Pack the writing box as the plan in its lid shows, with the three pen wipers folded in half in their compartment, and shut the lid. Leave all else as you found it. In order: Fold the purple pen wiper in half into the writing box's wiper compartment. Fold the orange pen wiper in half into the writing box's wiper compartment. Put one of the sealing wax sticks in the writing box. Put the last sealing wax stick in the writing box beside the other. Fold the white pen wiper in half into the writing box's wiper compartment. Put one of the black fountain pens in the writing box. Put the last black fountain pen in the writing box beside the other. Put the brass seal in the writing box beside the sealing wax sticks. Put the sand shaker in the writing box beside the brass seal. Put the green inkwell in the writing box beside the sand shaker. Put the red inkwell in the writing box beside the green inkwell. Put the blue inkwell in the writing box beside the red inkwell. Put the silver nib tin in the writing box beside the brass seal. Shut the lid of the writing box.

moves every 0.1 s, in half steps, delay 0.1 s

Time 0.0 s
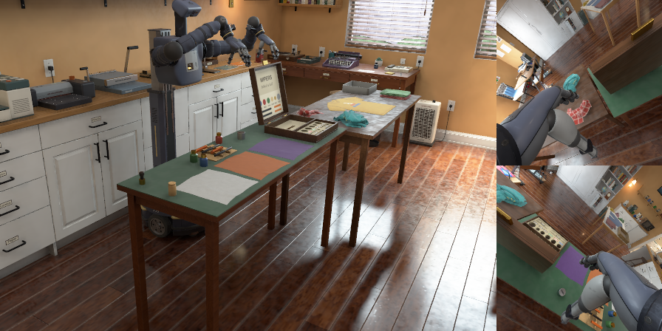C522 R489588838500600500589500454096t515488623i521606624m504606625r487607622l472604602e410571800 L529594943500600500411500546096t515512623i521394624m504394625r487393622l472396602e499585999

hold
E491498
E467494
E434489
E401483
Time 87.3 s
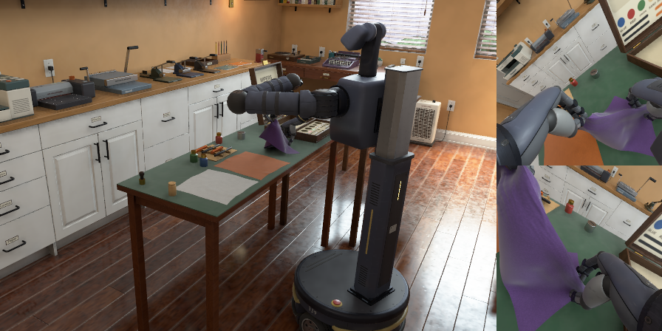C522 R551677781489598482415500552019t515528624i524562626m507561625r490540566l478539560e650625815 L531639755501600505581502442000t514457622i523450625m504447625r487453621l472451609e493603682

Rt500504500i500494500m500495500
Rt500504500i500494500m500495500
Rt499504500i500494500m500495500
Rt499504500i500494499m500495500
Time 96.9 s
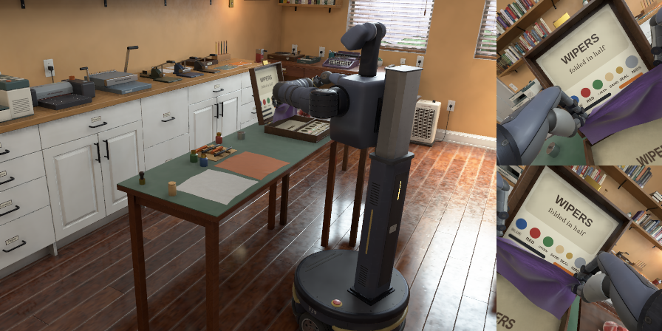C522 R568644885459590513421458544000t515537625i524549625m505548626r490543556l478542551e666614818 L542644843470591530576542450000t514457623i523450625m504447626r487453621l472451609e542606742

R487522507 L485524509
R493526505 L493528502
R499528502 L497528500
R503530500 L501530498e504524498
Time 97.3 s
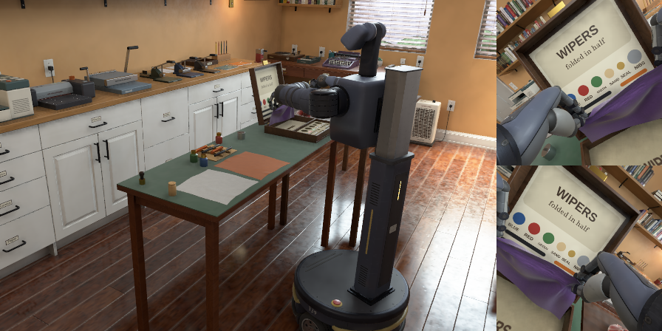C522 R565649887459590513421458545000t515537625i524549625m505548626r490543556l478542551e663617818 L539649845469590530576542451000t514457623i523450625m504447626r487453621l472451609e543609743

R505530497 L507532495e504526498
R512528492 L512528492e501522496
R517520488 L514522488
R524518486 L520518485
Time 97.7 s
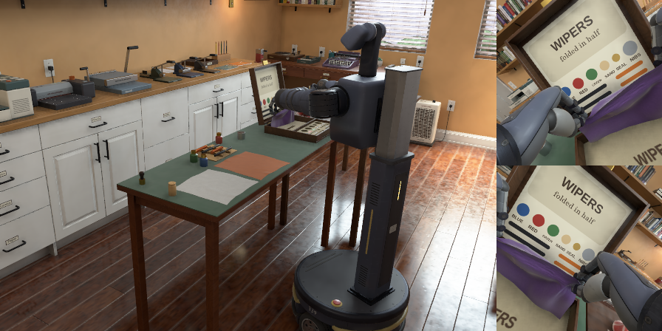C522 R567655886459590514421457545000t515537625i524549625m505548626r490543556l478542551e666620817 L541656844469590531576542451000t514457623i523450625m504447626r487453621l472451609e543614742

R525516484 L525518484
R527520486 L527520483
R524520486 L525520484
R521520486 L521522486498500499500
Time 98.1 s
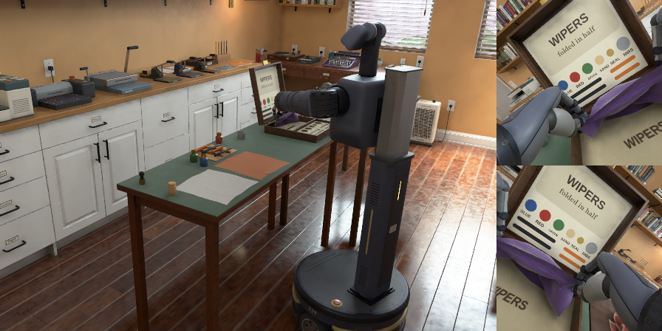C522 R572660883459590514421457545000t515537625i524549625m505548626r490543556l478542551e673621816 L546660841469590531576543451000t514457623i523451625m504447626r487453621l472451609e544616741

R521520486498500499500 L521522486e505526497
R521522486e524498496 L520522485498500499500e502530494
R521522486498500499500 L518522487
R520522488498500499500 L520522488500500497500
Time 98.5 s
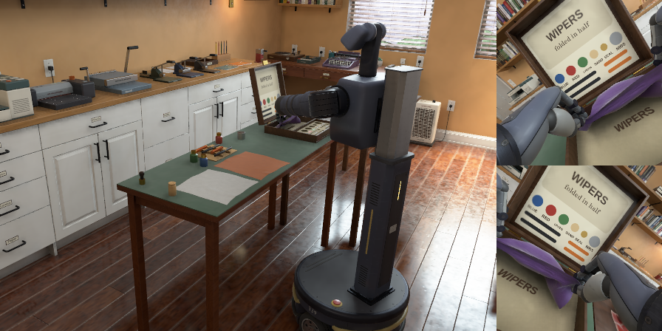C522 R576664880460591513421458545000t515537625i524549625m505548626r490543556l478542551e678622815 L551664838470591530576541450000t514457623i523450625m504447626r487453621l472451609e544621741

R520524488 L520524488
R520522488498500499500 L518524487498500499500
R520524488 L518524487
R519522489500500497500 L517522488498500499500
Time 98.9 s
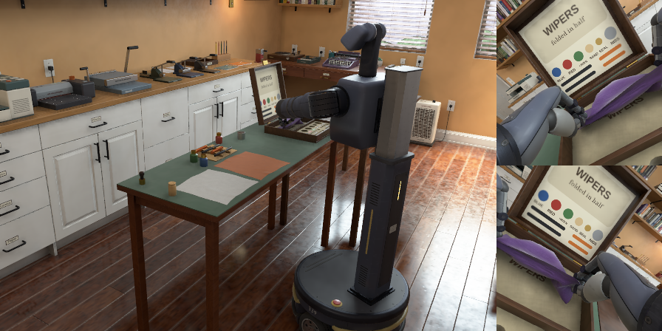C522 R581669877461591512421459546000t515537625i524549625m505548626r490543556l478542551e682623814 L555669835471591529577540450000t514457623i523450625m504447626r487453621l472451609e546625740

R515518491 L513518490
R509512495 L508512493
R505508497 L505510497
hold
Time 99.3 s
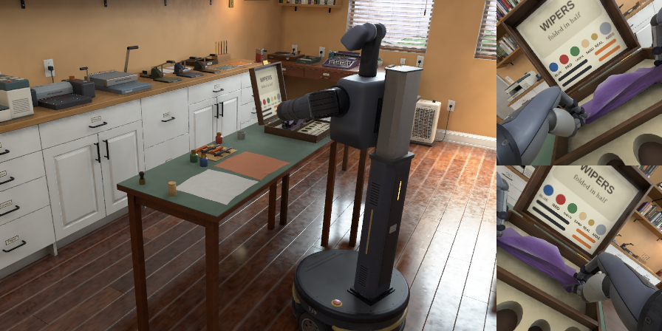C522 R583673876461591513421460546000t515537625i524549625m505548626r490543556l478542551e684624813 L558673834472591529577540450000t514457623i523450625m504447626r487453621l472451609e547626740

hold
hold
R501500498 L500498497t504478490i497516493m501508496r500499500
Lt503489496i498507497m500503498r500495501l500496500
L498498499498500499500t502506501i499492500m500493500r500487501l500488501
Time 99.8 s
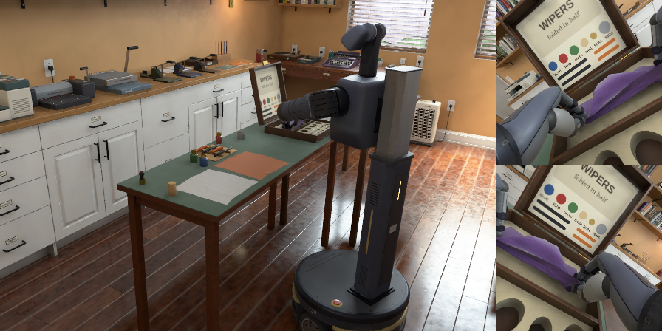C522 R584673875461591512420460546000t515537625i524549625m505548626r490543556l478542551e684624813 L558673834472592529577540450000t513458623i520450626m504447626r487452621l472450609e547627740

L498498499t502505502m500497500r500493500l500493500
L498496499t503515502i499485499m500488500r501491499l500490500
L500496500501502498500t501514501i500486500m500489500r500489500l500489499
L500498500t500510500i500491500m500492500r500491500
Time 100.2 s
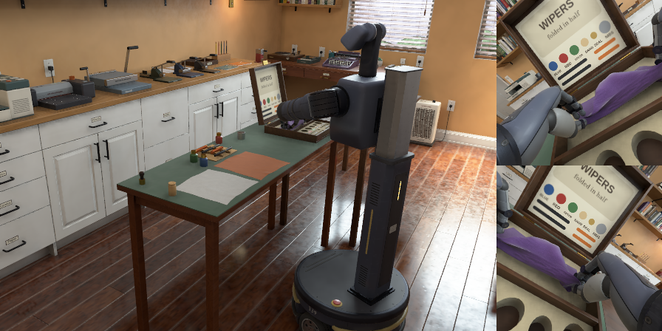C522 R584673876461591513420460546000t515537625i524549625m505548626r490543556l478542551e684624813 L558673833472592528577539449015t515468625i521438625m504438625r488441621l472439609e546626740

Lt499503500i500498500r500494500l501494500
Lr500498500
hold
hold
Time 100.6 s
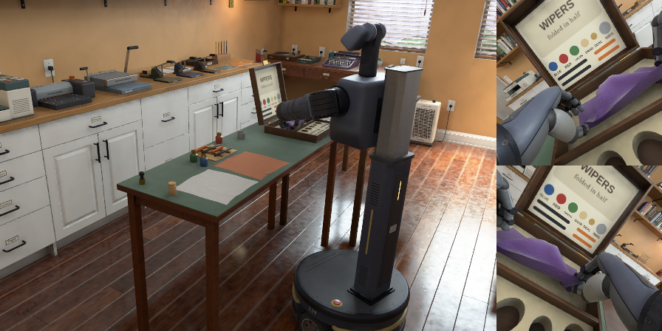C522 R584673876461591512420460546000t515537625i524549625m505548626r490543556l478542551e684624813 L558673833473592529577539449026t515474625i521433625m504433625r487432622l473430609e546626740

L501496498
L501494498t500501500i500499500m500499500r500499500l500499500
L504488498498500499500
L505482497497500497500m500499500r500499500
L508476496497500497500r500499500
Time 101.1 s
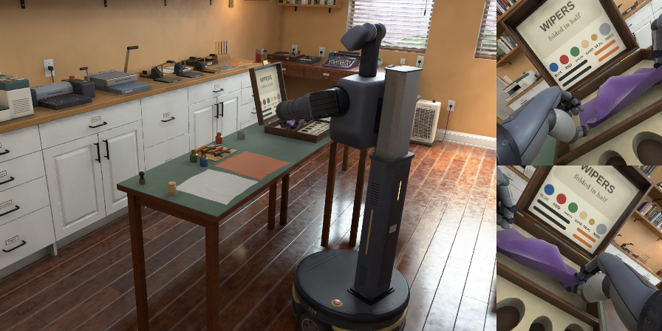C522 R584673876461591512420460546000t515537625i524549625m505548626r490543556l478542551e684624813 L559670833474592528577537449027t515474625i521432625m504432625r487431622l473429609e545625740

L507474495497500497500t500501500i500499500m500499500r500499500l500499500e496482505
L508476496
L505480497498500496500
L505486497
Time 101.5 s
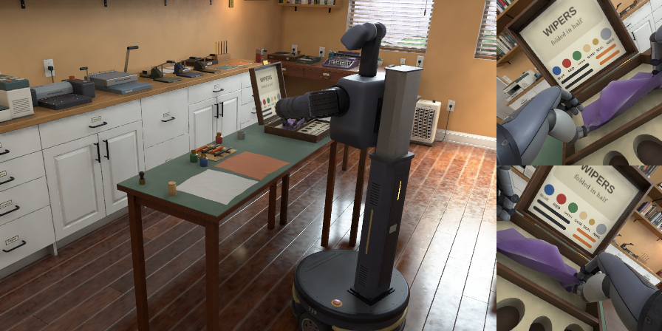C522 R584673876461591513420460546000t515537625i524549625m505548626r490543556l478542551e684624813 L560666832476593526578535448029t514475625i521431625m504431626r487431622l473429609e545622740

L501490498
L501496498
hold
hold
L500500500
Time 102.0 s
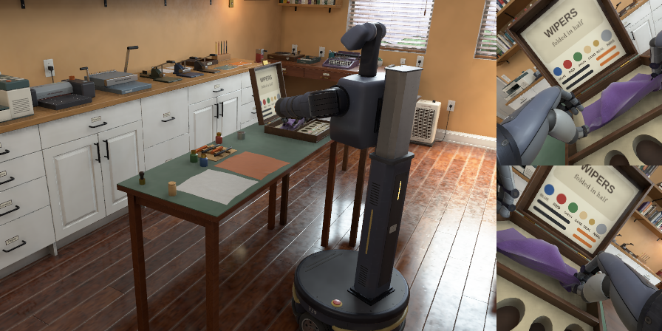C522 R584673876461591512420460546000t515537625i524549625m505548626r490543556l478542551e684624813 L561664832476594526578534448029t514475625i521431625m504431626r487431622l473429609e544622740

R500498500 L500498500t501501500i500499500m500499500r500499500l500499500
R500492500498498499500 L501492498
R500482500 L501484496498498499500t500503500i500497500m500497500r500497500l500497500
R498466499498500496500 L498470490497498497500
R498452496497500495500 L497458487497500495500t500503500i500497500m500497500r500497500l500497500
